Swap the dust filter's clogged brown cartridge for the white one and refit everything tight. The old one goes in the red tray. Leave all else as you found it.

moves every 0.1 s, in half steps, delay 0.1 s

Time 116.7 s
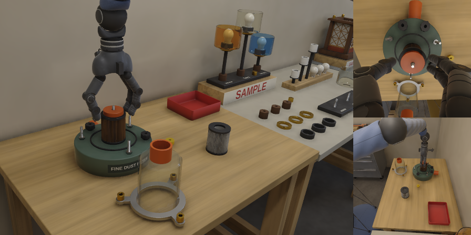C525 R465607471500600500580500560079t500448676i515550678m485550678e564487507

R501512497
hold
hold
Rt500505500i500496500m500496500
Rt500506501i500494501m500495501
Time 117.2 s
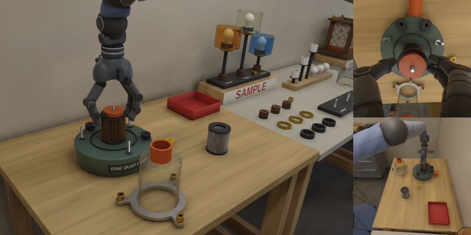C525 R465609471500600500580500560079t500449676i515550678m485550678e563488508

Rt500504500i500497500m500497500
Rt500503500i500497500m500497500
Rt500505500i500495500m500495500
hold
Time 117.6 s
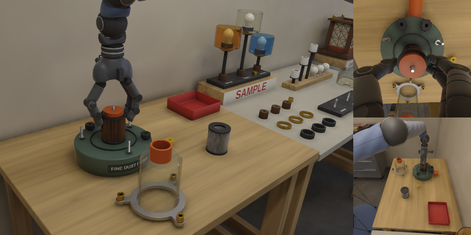C525 R465609471500600500580500560068t500454676i515545678m485545678e563488508

Rt500499500i500495500m500495500
Rt500503500i500498500m500499500
Rt500508499i500495499m500496500
Rt500513498i500493499m500494499
Ri500492499m500493499
Rt500512498i500490499m500492499
hold
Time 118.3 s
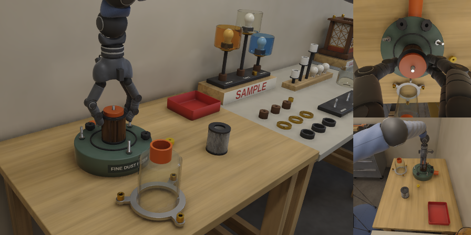C525 R465609471500600500580500560064t500456677i515544678m485542678e563488508

Rt500512498
hold
R501494497
R501484497
R501466497
R501434497
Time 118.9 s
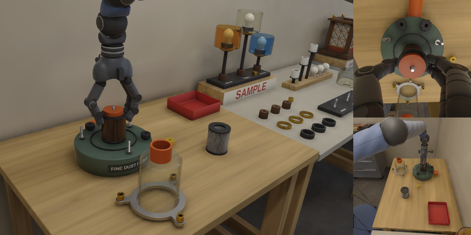C525 R465607471500600500580500560064t500457677i515544678m485542678e564486508

R501404497e510450484
R501384497e512438479
R505380503e515440483
R517402522e527438492
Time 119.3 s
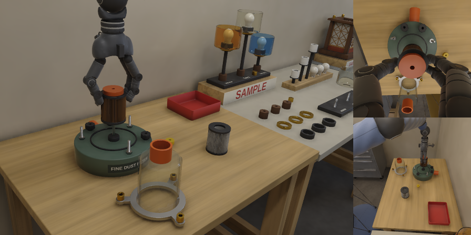C525 R465587471499600500580500560064t500457677i515544678m485542678e568473505

R533430546e540440506
R553462574e554462538
R565488593e562486564
R572508601e561504573
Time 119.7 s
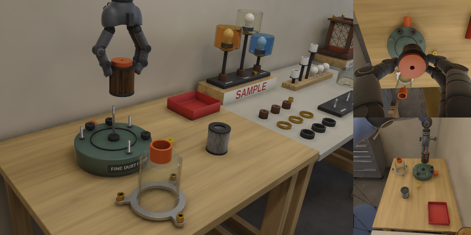C525 R474574484499600500580500560064t500457677i515544678m485542678e581463514

R571520599e560512571
R568530596
R567536594e556536572
R567538594e558538570
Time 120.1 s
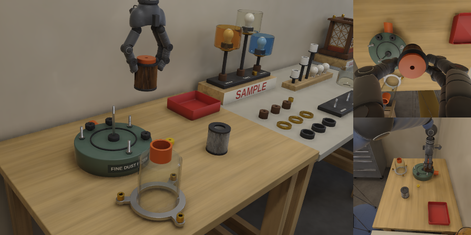C525 R489580506499600500580500560064t500457677i515544678m485542678e596467530

R567540594e559532561
R567540594e559528555
R567538594e558530551
R567538594e559530548
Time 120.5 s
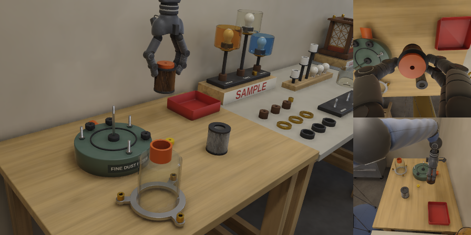C525 R504590527500600500580500560064t500457677i515544678m485542678e610473543

R567538594e558530545
R565538595
R565538595e558544545
R567540594e559546542
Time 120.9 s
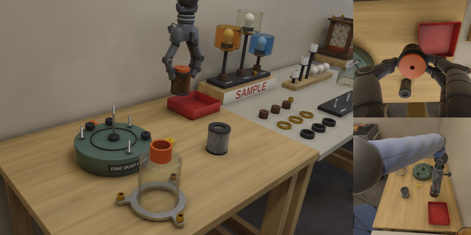C525 R518599549500600500580500560064t500457677i515544678m485542678e624479553

R564536589e554550538
R549526569e544550532
R533516544e526538521
R516506518
